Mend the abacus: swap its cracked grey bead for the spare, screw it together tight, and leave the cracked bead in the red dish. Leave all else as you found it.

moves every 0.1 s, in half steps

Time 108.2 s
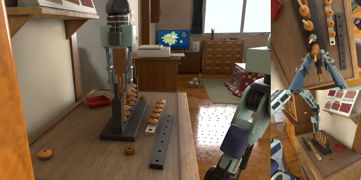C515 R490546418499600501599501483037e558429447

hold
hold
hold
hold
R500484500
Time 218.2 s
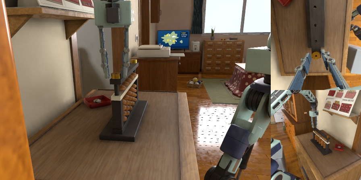C515 R487531408499600501599501517037e559428446

R502502499500382500500
R503502501500380500500e491522534
R501500502500382500500
R501500502500382500500
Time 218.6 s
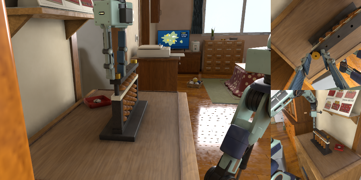C515 R488531408499600500547500588037e557432453

R502500499500392500500
R500502500500432500500
R498500501500476500480
R500500500
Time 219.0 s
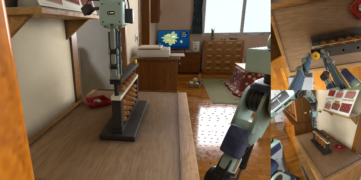C515 R488531408499600500507500600031e556435456

hold
hold
hold
hold
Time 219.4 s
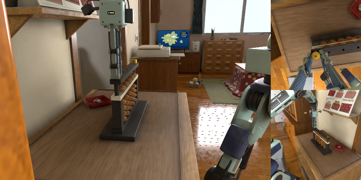C515 R488531408499600500507500600026e556435456

R500500500500510500500
R500500500500550500500e501494493
R500500500500594500500
R499500498500614500500
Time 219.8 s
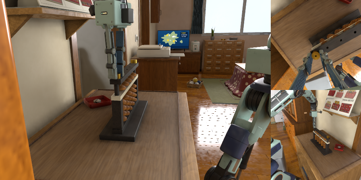C515 R488531408499600500543500590026e557433454

R499500498500618500500
R499500498500618500500
R499500498500618500500e508484471
R499500498500616500500
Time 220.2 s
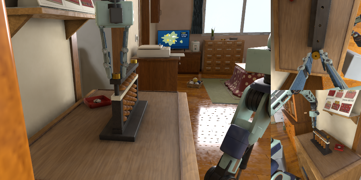C515 R487531408499600500599501512026e559428447

R499500498500616500500
R497500499500618500500
R497500499500620500500
R497500499500620500500e507490474
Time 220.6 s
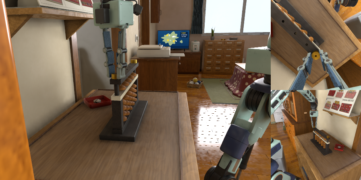C515 R487531408500600500571500429026e560425440

R498500501500618500500
R500500500500616500500
R501500502500618500500
R501500502500620500500
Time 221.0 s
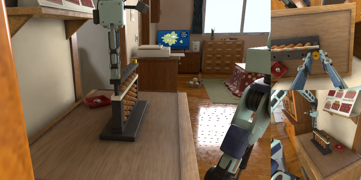C515 R487531408500600500490500400025e562423434

R501500502500618500500
R501500502500620500500e507494474
R501500502500616500500
R501500502500616500500
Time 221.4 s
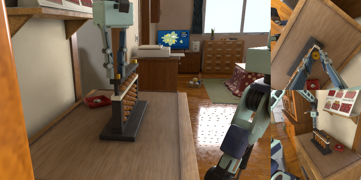C515 R487531408499600499416499446025e563422428

R503500501500618500500
R502500499500618500500
R502500499500620500500e506500472
R500500500500618500500
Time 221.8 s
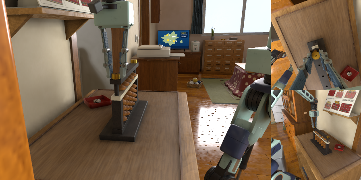C515 R487531408499600499405499532025e565421421

R500500500500610500512
R500500500500570500500
R500500500500528500500
hold
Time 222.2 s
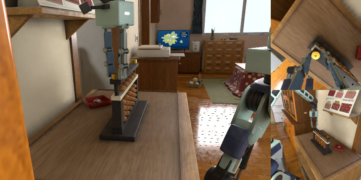C515 R488531408498600500428499569037e566421416

hold
hold
hold
R498500501500450500500
R498500501500400500500
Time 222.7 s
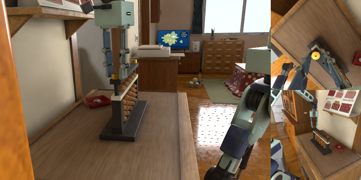C515 R487532408499600500412499548037e566421417

R498500501500382500500
R500498500500382500500e492502536
R500500500502380499500
R500500500500380500500
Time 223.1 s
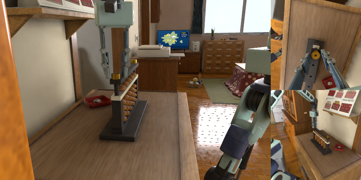C515 R487531408499600500407499462037e564422424

R499500498500384500500
R499500498500382500500
R499500498500380500500e489508535
R500500500500382500500
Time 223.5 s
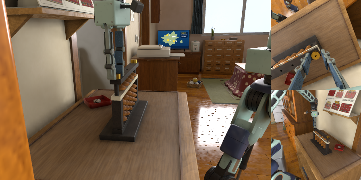C515 R487531408499600500472500404037e563423431

R500500500500382500500
R501502497502382499500
R499500498502382499500
R500500500499384498500e489512535
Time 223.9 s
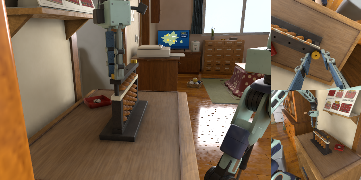C515 R487531407500600501558501418037e561424437

R500500500499382498500
R500500500500384500500
R501502497500382500500
R502500499500382500500e493516533
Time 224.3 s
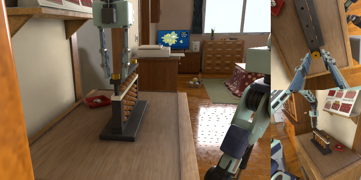C515 R487532407499600501600501494037e559427444

R501500502500380500500
R501500502500382500500
R502502499500382500500
R503502501500382500500e491522534
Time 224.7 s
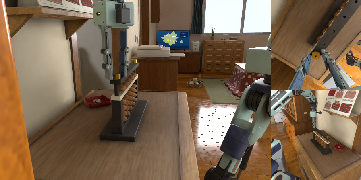C515 R488532407499600500567500574037e558431451

R501500502500382500500
R501500502500390500500
R500502500500430500500
R500500500500476500480
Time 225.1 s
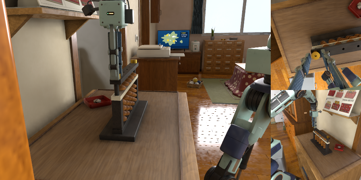C515 R488532408499600500511500599037e556435456

hold
hold
hold
hold
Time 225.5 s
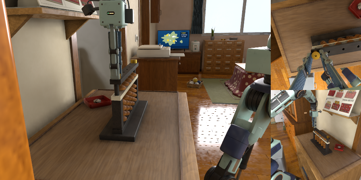C515 R488532408499600500510500600027e556435456

hold
R500500500500508500500
R500500500500550500500
R499500498500594500500e505486479
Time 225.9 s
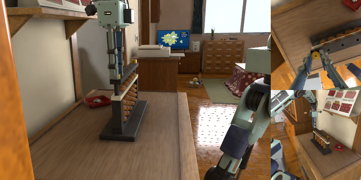C515 R488532407499600500534500594027e556434455

R499500498500614500500
R499500498500620500500
R499500498500618500500
R497500499500616500500
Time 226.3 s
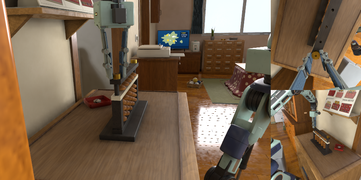C515 R488532407499600500595501532027e558430449

R497500499500618500500e506484472
R497500499500618500500
R497500499500616500500
R498500501500620500500
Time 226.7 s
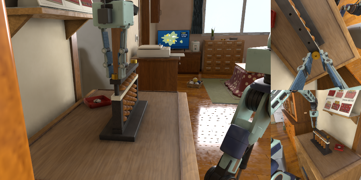C515 R487532408500600500584500446027e560426442

R498500501500620500500
R498500501500616500500e507492474
R500500500500616500500
R500500500500618500500
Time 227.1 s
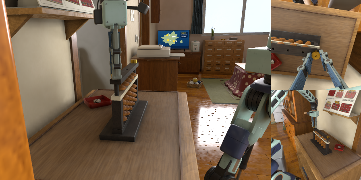C515 R487532408500600500511500401027e561424436

R500500500500620500500
R500500500500618500500
R501500502500620500500e507494474
R501500502500618500500
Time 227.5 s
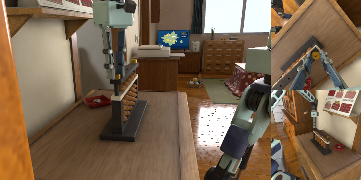C515 R487532408500600499428499430027e563422429

R501500502500618500500
R501500502500616500500
R500500500500620500500
R502500499500622500500
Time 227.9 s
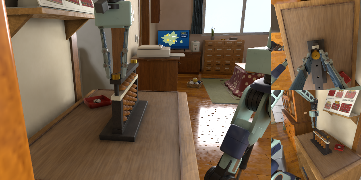C515 R487532408499600499401499511026e565421422

R500500500500618500500e507500474
R500500500500612500500
R500500500500572500500
hold
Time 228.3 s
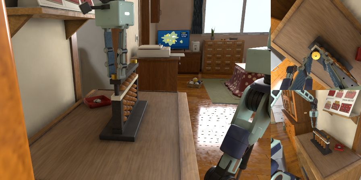C515 R487532408499600499427500568027e566421417

hold
R500500500502502499500
hold
hold
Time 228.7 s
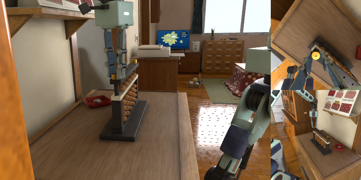C515 R487532408499600500428499569027e566422416

R501500502500528500500
R501500502500554500500
R500500500500540500500
hold
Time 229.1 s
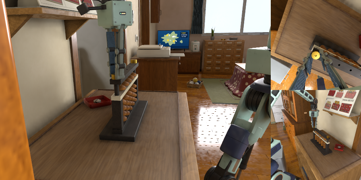C515 R488532408499600500448500585025e566422414

hold
R498500501501500502511
hold
hold
hold
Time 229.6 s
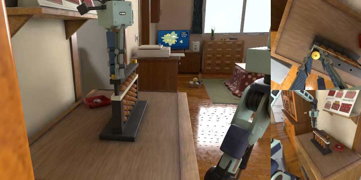C515 R488532408499600500448499586025e566422414

hold
hold
hold
hold
